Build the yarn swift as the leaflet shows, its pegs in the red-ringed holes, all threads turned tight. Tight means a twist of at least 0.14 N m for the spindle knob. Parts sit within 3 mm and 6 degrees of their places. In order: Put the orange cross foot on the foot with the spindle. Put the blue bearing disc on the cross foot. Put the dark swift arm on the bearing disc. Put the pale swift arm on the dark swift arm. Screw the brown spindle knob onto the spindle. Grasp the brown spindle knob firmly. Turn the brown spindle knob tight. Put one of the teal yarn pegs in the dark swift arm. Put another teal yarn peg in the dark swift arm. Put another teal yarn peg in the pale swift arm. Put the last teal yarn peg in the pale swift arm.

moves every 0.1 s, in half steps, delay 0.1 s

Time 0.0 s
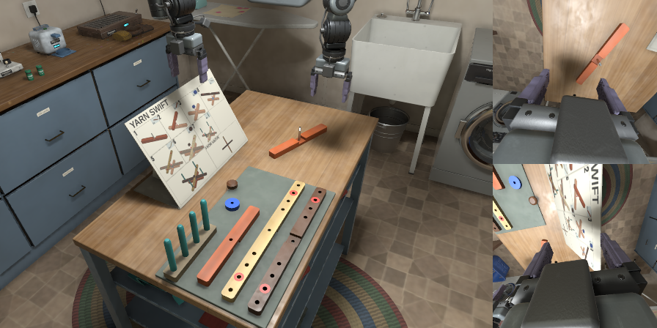C538 R455618512500600500412500548094e457562594 L564643524500600500412500548094e617525547

hold
B501499501
B504497503
B508493505
B512489508
B515486511
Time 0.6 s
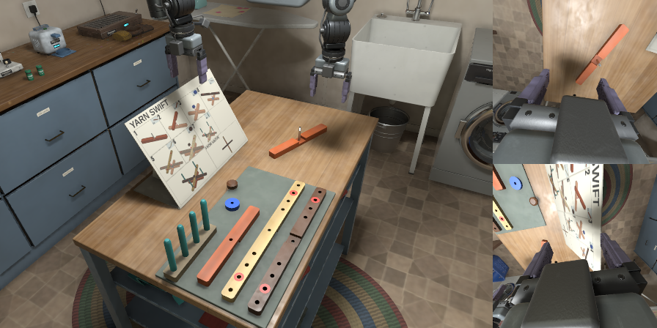C538 R454618511500600500412500547094e455562593 L564643523500600500412500547094e616526547

B519483513
B523480516
B526477518
B529474521
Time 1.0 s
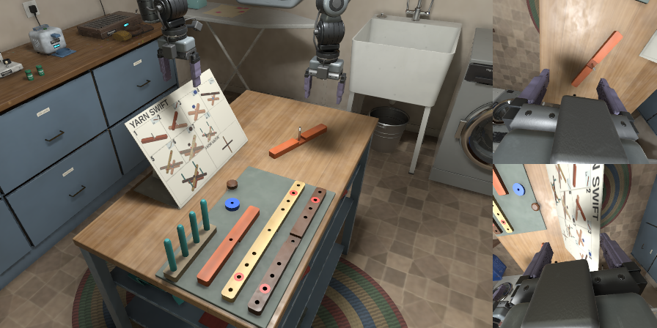C538 R449618504500600500410500544094e447562586 L558643521500600500410500543094e610526547

B533472523
B536469525
B539466527
B541464529
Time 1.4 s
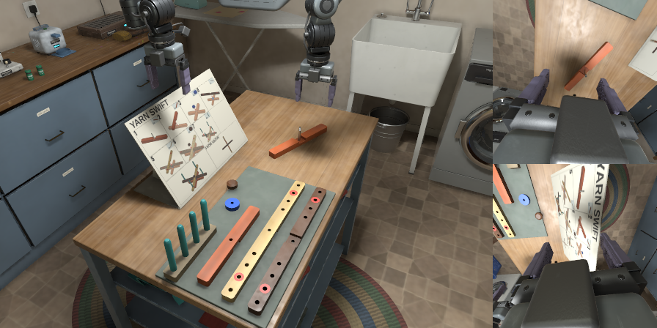C538 R443618491500600500407500537094e435562573 L550643516500600500407500537094e600526545

B544462531
B546461532
B549459533
B550457535
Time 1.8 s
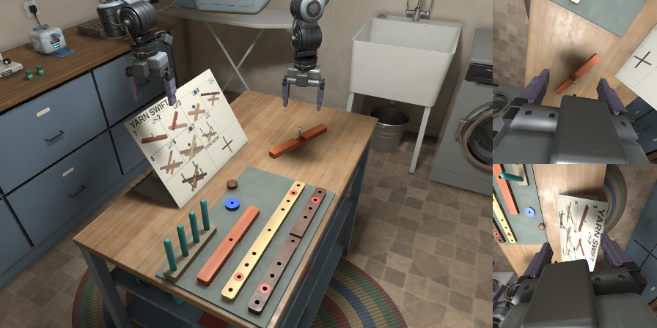C538 R435618474500600500404500528094e419562554 L540643508500600500404500528094e586526542

B552456536
B553455537
B554454537
B555453538
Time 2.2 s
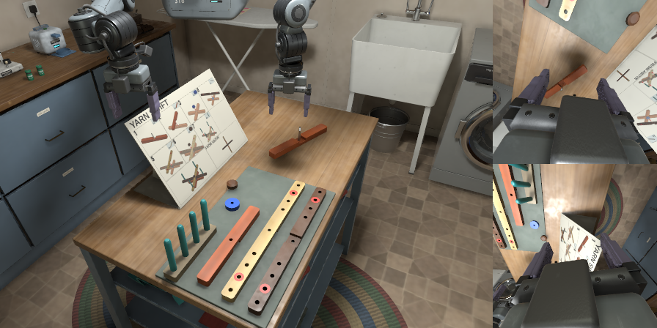C538 R428618452500600500402500517094e403562530 L528643498500600500401500517094e571526537

B556453539
B556453539
B555453538
B555453538
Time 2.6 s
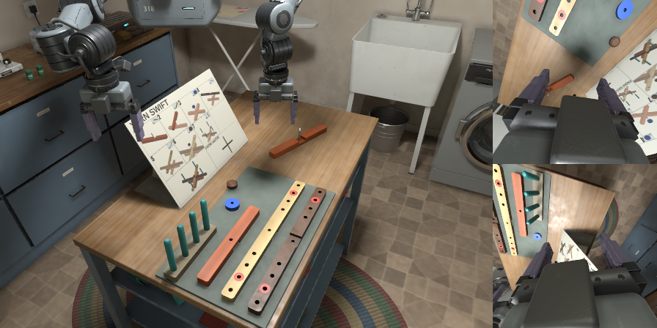C538 R423618428500600500400500505094e389562503 L517643486500600500400500505094e555526530

B555453538
B554454537
B553455536
B551457536
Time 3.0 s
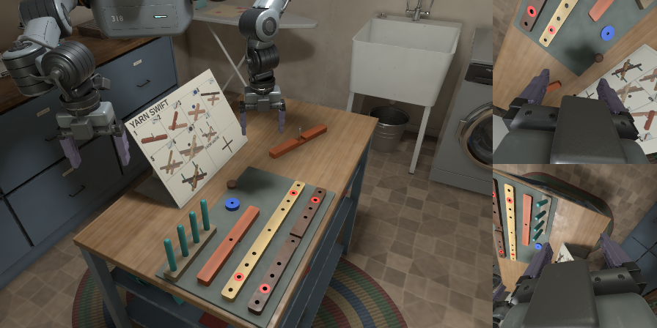C538 R421618404500600500400500494094e379562475 L507643473500600500400500494094e540526520

B549458535
B547459533
B546461531
B544463530
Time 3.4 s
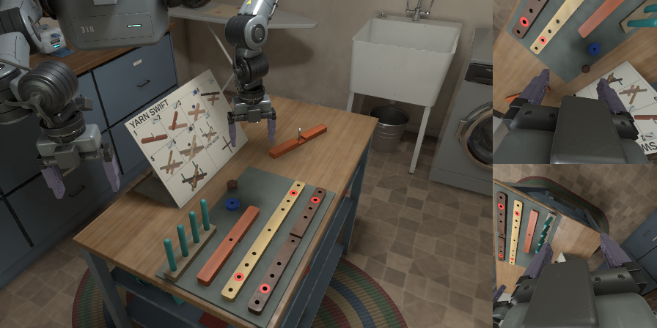C538 R421618383500600500401500483094e372562448 L500643460500600500401500483094e527526511

B540465528
B537467526
B535470524
B532473522
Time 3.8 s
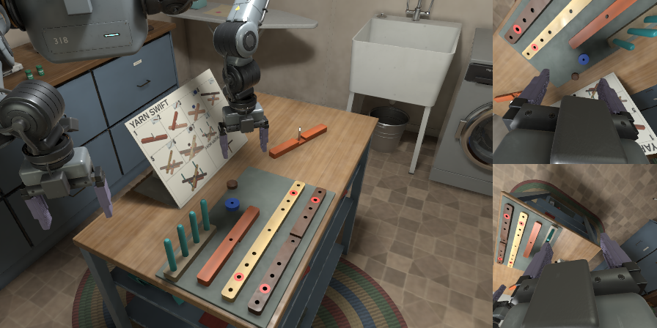C538 R423618365500600500403500474094e369562425 L495643448500600500403500474094e518526501

B528475520
B524478518
B521481515
B518485512
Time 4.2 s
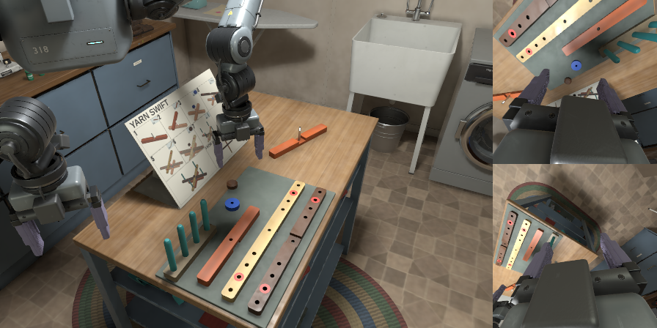C538 R426618352500600500405500468094e368562409 L493643440500600500405500468094e511526495

B514488510
B510491507
B506494504
hold
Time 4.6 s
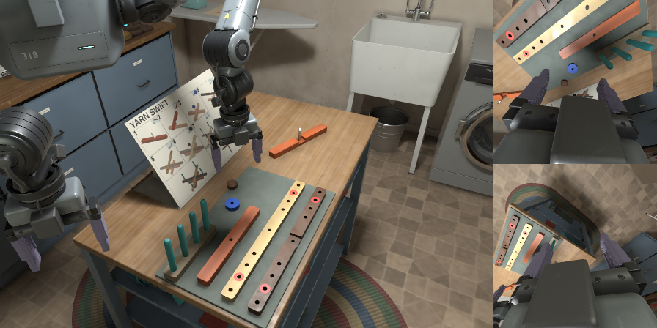C538 R428618346500600500406500465094e368562401 L492643436500600500406500465094e509526491

hold
hold
hold
hold
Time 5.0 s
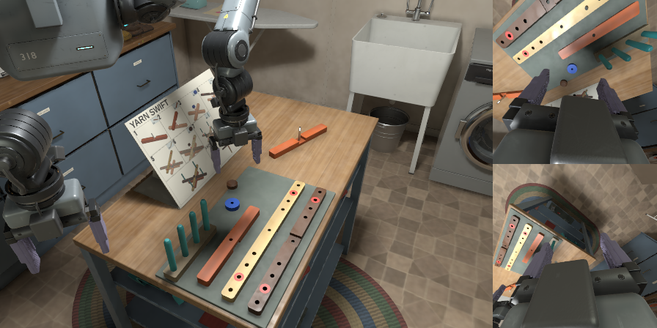C538 R428618345500600500406500465094e368562400 L491643435500600500406500465094e508525490

L500484500
L500466500
L500448500
L500440502
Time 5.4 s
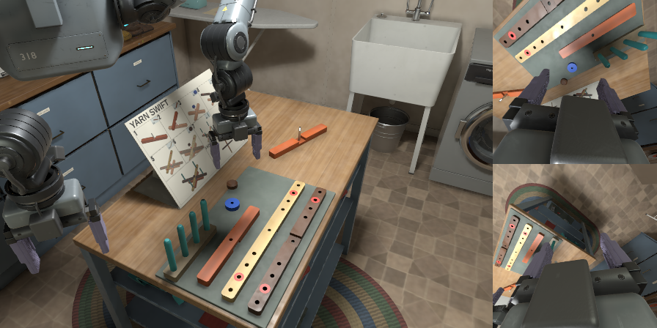C538 R428618345500600500406500465094e368562400 L491638436500600500406500465094e508524492

L500446500
L500460500
L500478500
hold
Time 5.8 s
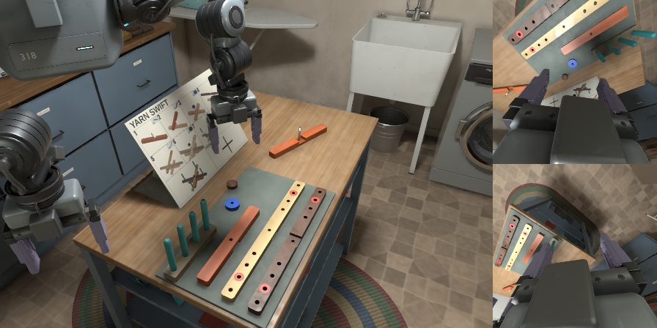C538 R428618345500600500406500465094e368562400 L491627436500600499406500465094e506519497

L500500500
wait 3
L504500502500498500500
L506498504500496502500
L508498505498494504500e501498516
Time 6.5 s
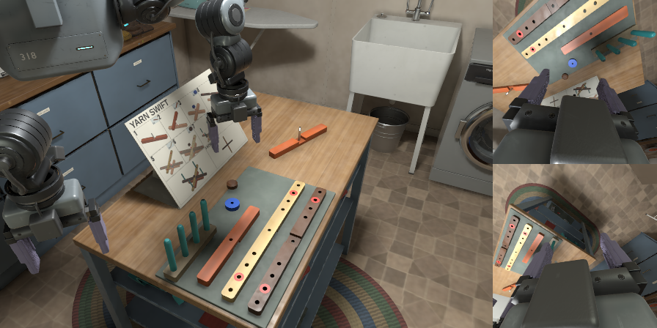C538 R428618345500600500406500465094e368562400 L492627436500600500407500464094e506518498

L510498507496492504500e503498520
L511496509496492506500e504500524
L513496509495490508500e504502528
L513496509495488510500e506504534
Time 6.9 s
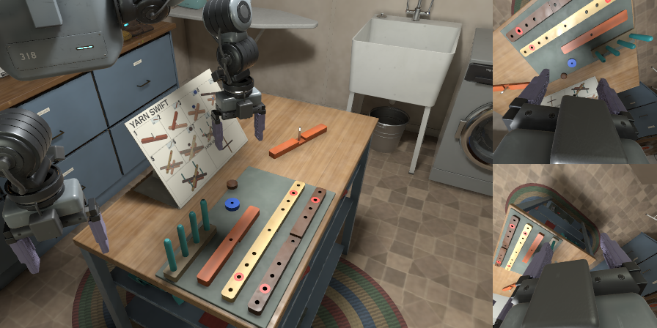C538 R428617345500600500406500465094e368562400 L494627437497600497409496460094e507518502

L511496511493486510500e506506538
L513498513493486512500e505508542
L511500513493484514500e507512547
L509500511491484515500e509516551
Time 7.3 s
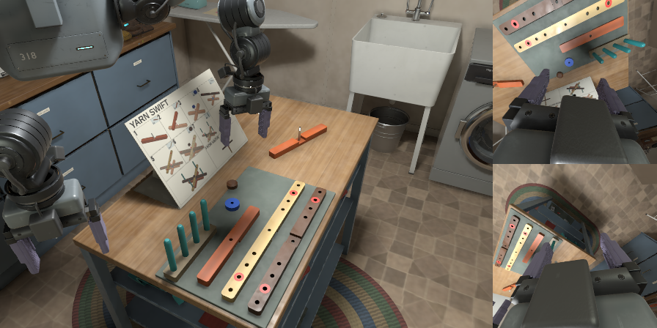C538 R428618345500600500406500465094e368562400 L497626440489599492414487451094e508520511

L505500510489484517500e507520551
L499502508489484519500e509526553
L496504506486484523500e507530551
L490504503486484525500
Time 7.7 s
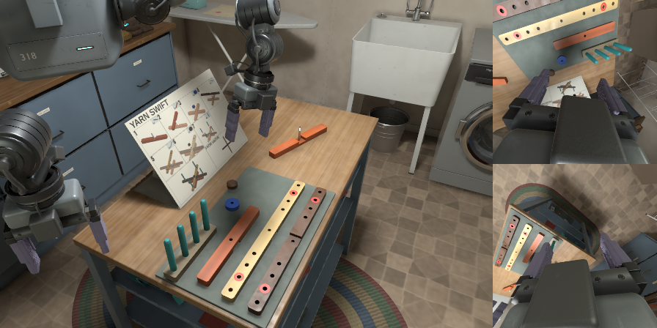C538 R428618345500600500406500465094e368562400 L498626442477596482423471442094e510524522

L484504499486486525500e507542547
L476506494484488527500e506544538
L473506490484490529500e508550539
L467506486484492529500e508556533
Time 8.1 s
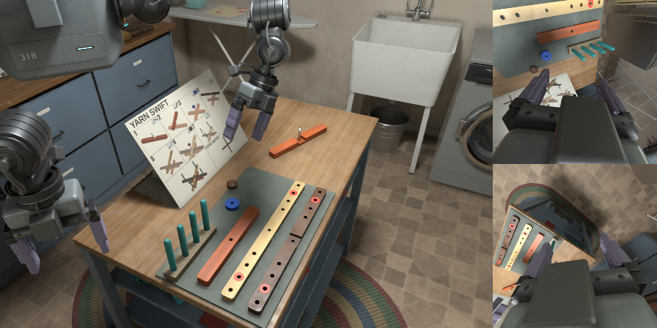C538 R428618345500600500406500465094e368562400 L494627442461587469438451439094e512533532

L463504482484492529500e506558528
L459504479486494527500e507560520
L459506477488498523500e507558508
L461510476491500521500e508560501
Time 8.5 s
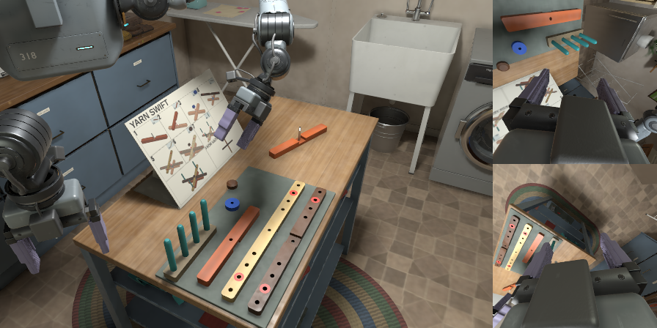C538 R428618345500600500406500465094e368562400 L486628438446572457454432443094e514546538

L461512477493500518500e506558496
L463512478495502512500e509552491
L463514478500504506500
L463518478502506504500
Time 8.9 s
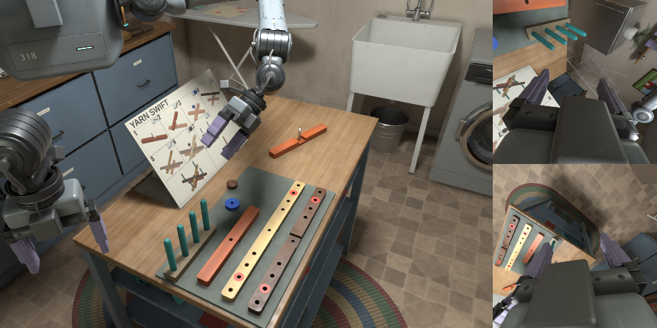C538 R428617345500600500406500465094e368562400 L477630433437562454464424447094e515559537

L463516478502508502500e510542467
L461514477502510500500e509532460
L459512475504512496500e507524454
L459512477504514494500e507518448
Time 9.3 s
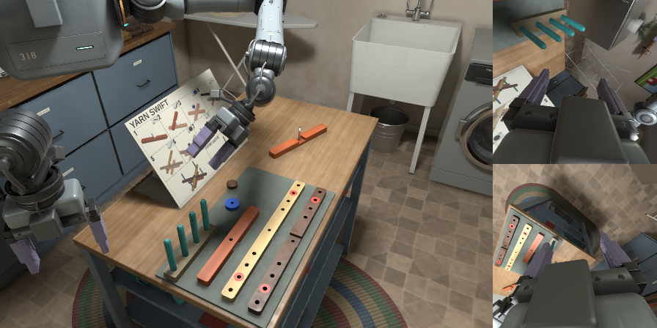C538 R428618345500600500406500465094e368562400 L469634428433562459462424448094e517568530

L463510480505514492500e507510446
L465508482505516490500e506508444
L469508484505516488500e503502446
L475506486505516486500e504494442
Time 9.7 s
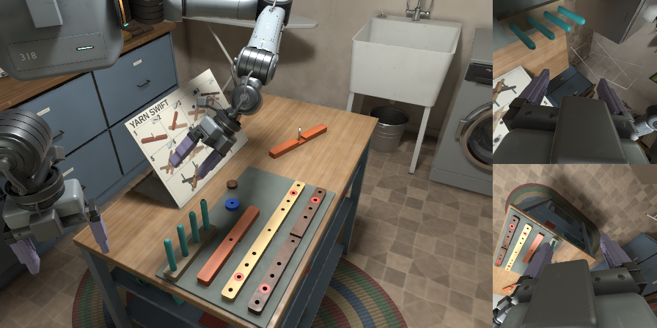C538 R428618345500600500406500465094e368562400 L460636423432567469452428450094e518571518

L481504487505518482500e499484446
L487504489505516482500e502478442
L495504492505516480500e497472450
L500502494505516478500e495468450
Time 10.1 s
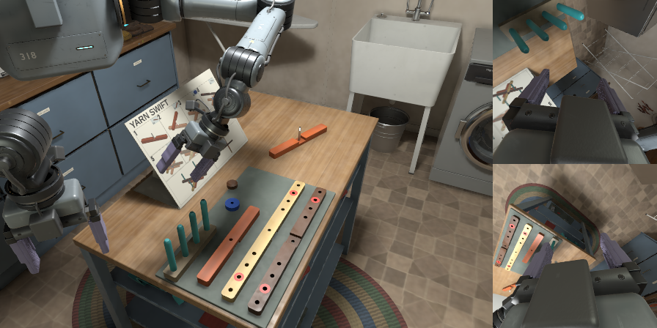C538 R428618345500600500406500465094e368562400 L456638420438576480437436455094e518568506

L506500494506514476500e497464450
L512498497506512476500e493462457
L518496497506510476500e492460461
L524494498506510476500e490454463
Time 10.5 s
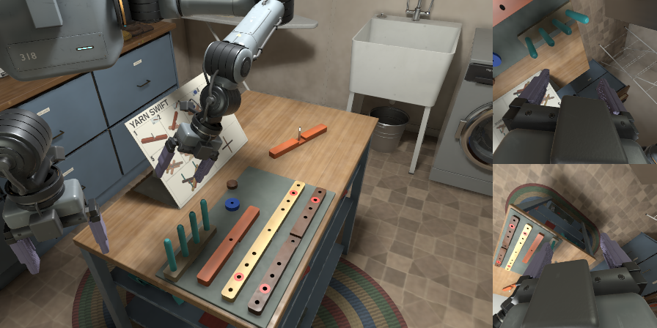C538 R428618345500600500406500465094e368562400 L457638419450586489423450460094e517560495

L530494500506508476500e490452469
L534490500504506476500e488454475
L536488500504504476500e487454479
L536486500506504476500e487456479
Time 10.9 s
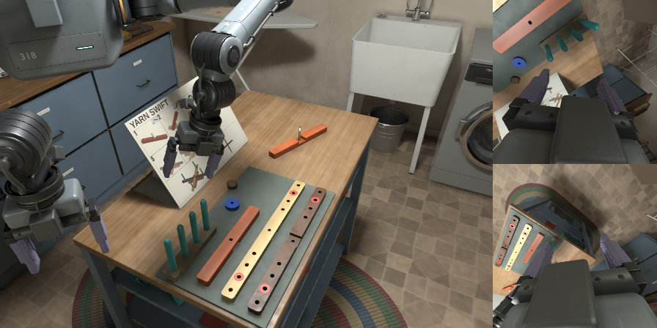C538 R428618345500600500406500465094e368562400 L464636419466594495413467464094e515550489

L538484500505504478500e487460481
L538484500503502480500e487464485
L536484500503502480500e489464489
L534484502501500482500e487466491
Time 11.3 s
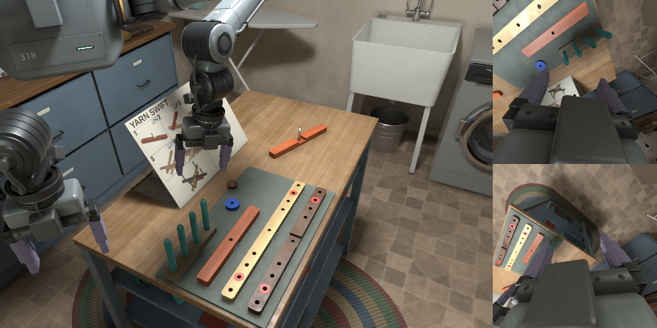C538 R428617345500600500406500465094e368562400 L472633419482598498408483465094e512541485

L532484502501500484500e488468495
L528484502503500486500e490474495
L524486502503500490500e492480495
L520490501501500492500e492482497
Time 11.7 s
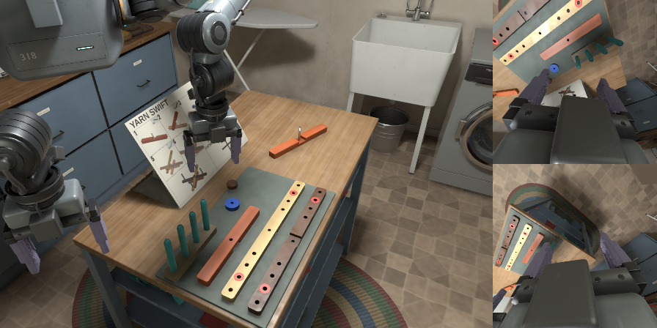C538 R428618345500600500406500465094e368562400 L479629419495600500406495465094e510534484

L516492501501500492500
L508494501
L504498500500500498500
hold
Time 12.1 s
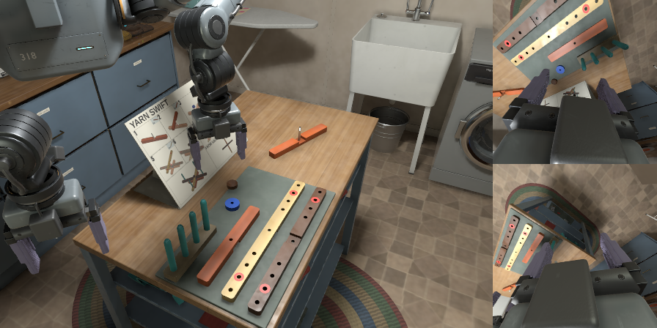C538 R428618345500600500406500465094e368562400 L482627420500600500406500465094e508531484

hold
L498520496500504500460
L499544490500510500460
L497560488500522500460e504540474
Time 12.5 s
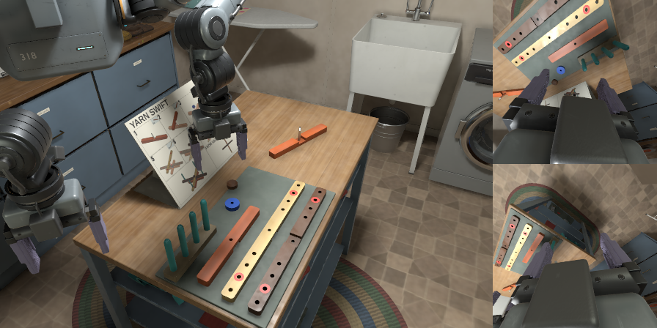C538 R428618345500600500406500465094e368562400 L483629419500600500406500466094e508532483

L497566484500532500500e506550474
L499572484500534500473e502552472
L499572484500536500500e498546472
L497570484498536500500e498546476
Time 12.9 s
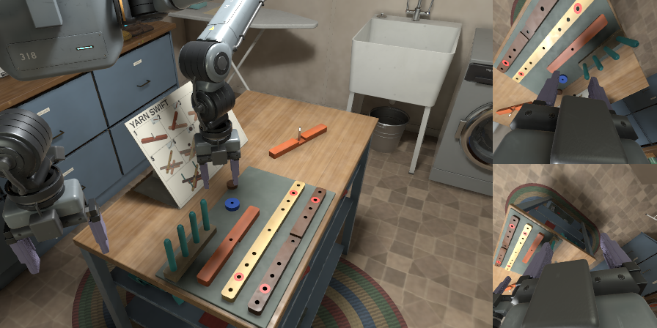C538 R428618345500600500406500465094e368562400 L482644416500600501401500487052e509542476

L497570484498536500500e496548476
L497570484500536500500
L499570484500536500500
L499570486498536500500
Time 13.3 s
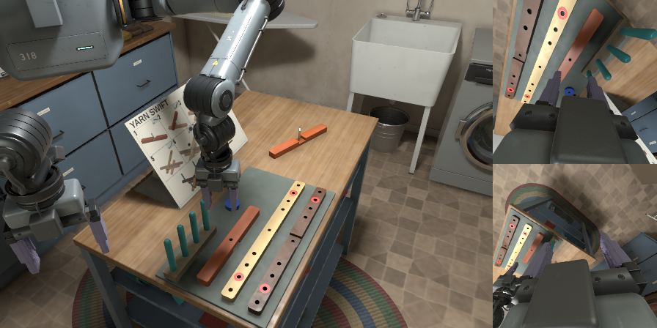C538 R428618345500600500406500465094e368562400 L481659412500600501401500515052e507552470

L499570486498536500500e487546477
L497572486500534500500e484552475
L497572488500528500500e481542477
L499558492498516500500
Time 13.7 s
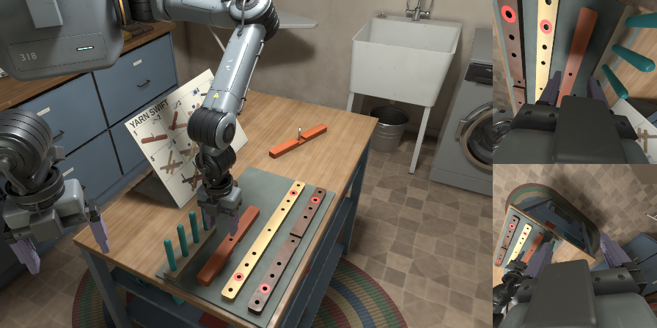C538 R428618345500600500406500465094e368562400 L481675409500600501409500541052e504562464

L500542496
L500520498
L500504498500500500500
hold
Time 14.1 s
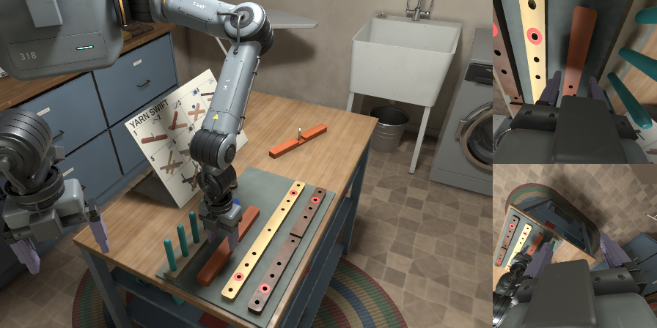C538 R428618345500600500406500465094e368562400 L481685408500600500412500548052e501567461

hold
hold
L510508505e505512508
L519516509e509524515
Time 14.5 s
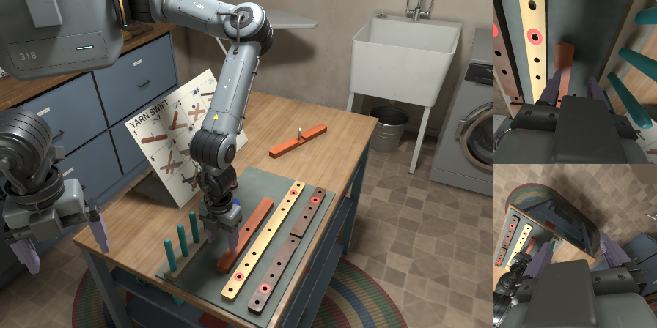C538 R428618345500600500406500465094e368562400 L481685408500600500412500548052e501567461

L519528511
L512536505
L504534502
L500534502500500500460
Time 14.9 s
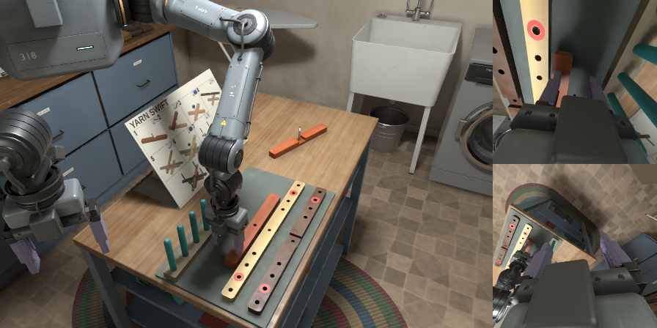C538 R428617345500600500406500465094e368562400 L485689409500600500412500548050e502572463

L500536502502500502460
L498534504502500502460
hold
L494534506504500506460
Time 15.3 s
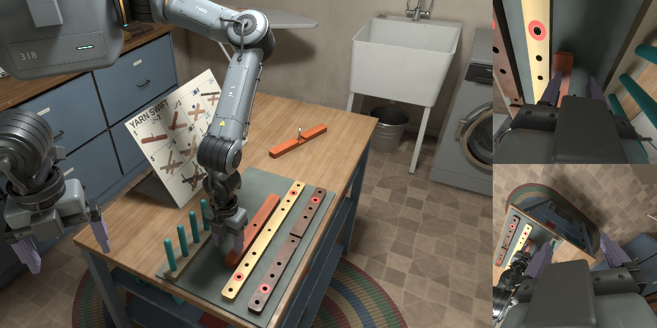C538 R428618345500600500406500465094e368562400 L485690409503600498412504548045e502572463

L483534511505500508468
L481534517505500508500
hold
hold
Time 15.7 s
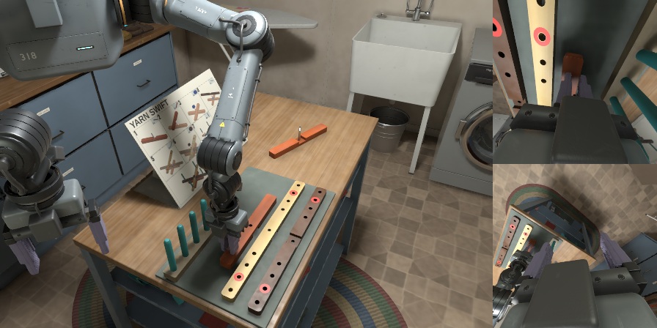C538 R428617345500600500406500465094e367562400 L485689407502600498412503548016e501572462

hold
hold
hold
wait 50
L495516520
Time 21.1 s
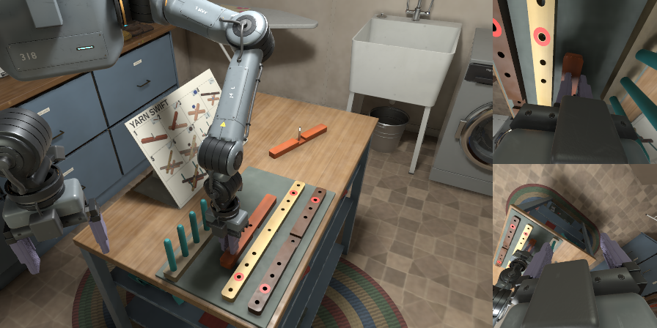C538 R428617345500600500406500465094e368562400 L485689407502600498412503548016e501572462

L497492522504500504524
L513462523
L525436524
L538460538
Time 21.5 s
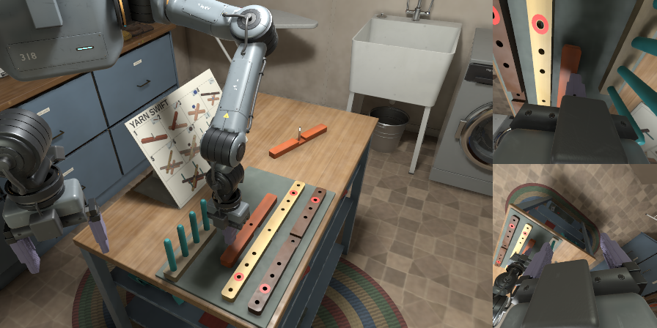C538 R428617345500600500406500465094e368562400 L486684411500600500412500548000e504570466

L545498553e529498552
L534522540502498500500e518518539
L517528517e503520510
L504520504500500500500
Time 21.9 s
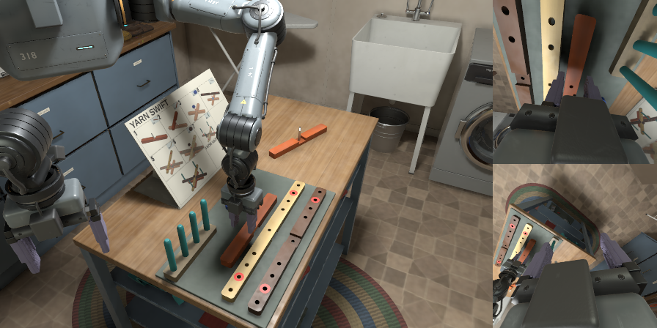C538 R428618345500600500406500465094e368562400 L494683420500600500412500547040e510568476

hold
hold
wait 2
L500512500
L500524498500502500500
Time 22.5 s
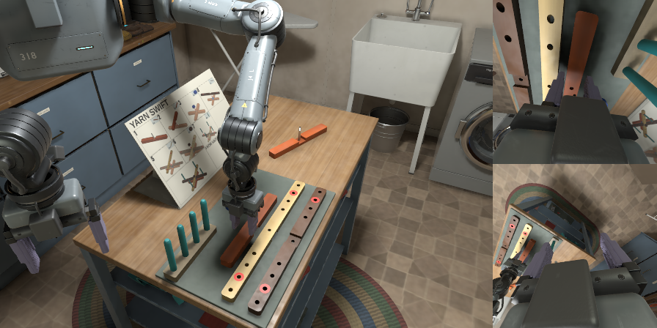C538 R428617345500600500406500465094e368562400 L495685420500600500412500547040e510569476

L498534500
L500534498
L500530500
L500520500
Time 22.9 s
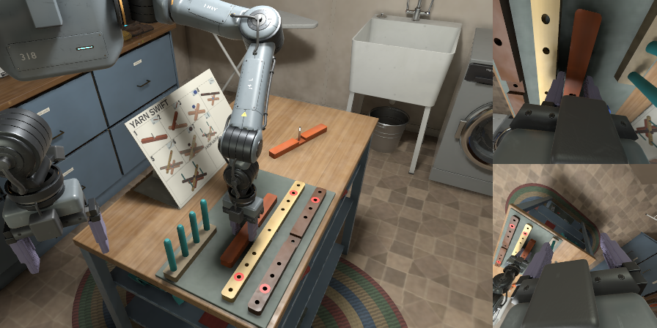C538 R428617345500600500406500465094e368562400 L494691420500600500412500548040e508573474

L500510500
hold
hold
L500500500500500500460
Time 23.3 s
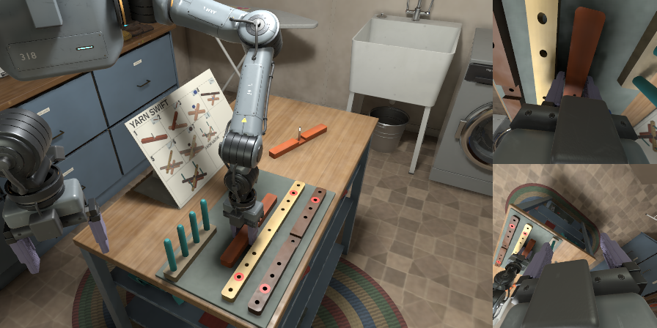C538 R428617345500600500406500465094e368562400 L494694420500600500412500548040e508575473

hold
hold
hold
hold
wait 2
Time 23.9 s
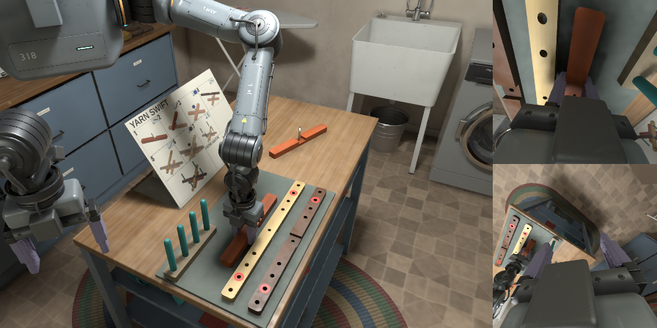C538 R428618345500600500406500465094e368562400 L494694420500600500412500548033e508575473

hold
L500478500
L502454504500498500500
L513432521500492500500
L519424541500486500500e530452560
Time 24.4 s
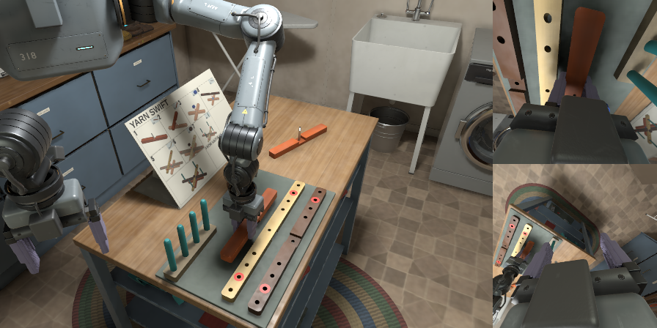C538 R428617345500600500406500465094e368562400 L495687420500600500412500547033e509572475

L532434564502478500500
L539452581502472500500
L542468591500470502500
L546478593500470500500
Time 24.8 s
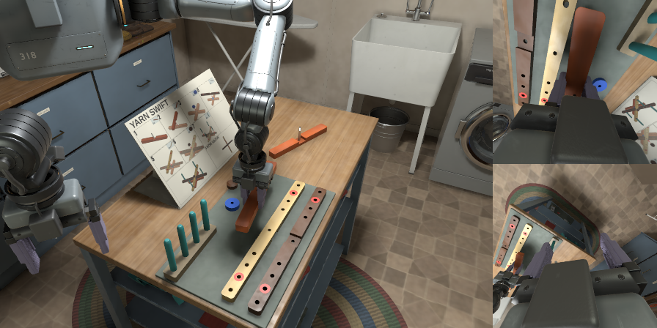C538 R428618345500600500406500465094e368562400 L502674436500600500405500530033e516564492

L548488595502470500500
L546494595502470500500
L546498595500470500500
L548500595500468500500
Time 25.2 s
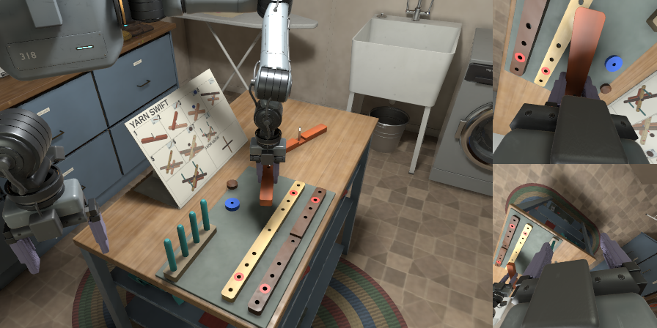C538 R428618345500600500406500465094e368562400 L513671457500600500400500507033e519563516

L548500597502468500500
L548500595502470500500
L548500595500470500500
L546500595500470500500e467510580
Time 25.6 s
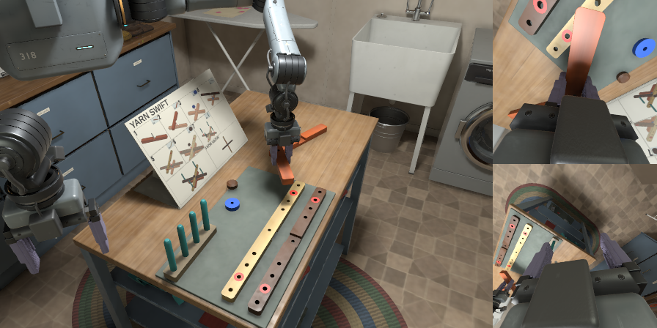C538 R428618345500600500406500465094e368562400 L524671478500600500401500483033e515564537

L546500595502470500500e465512576
L546500595502468500500
L548500597500468500500
L548502595500470498500
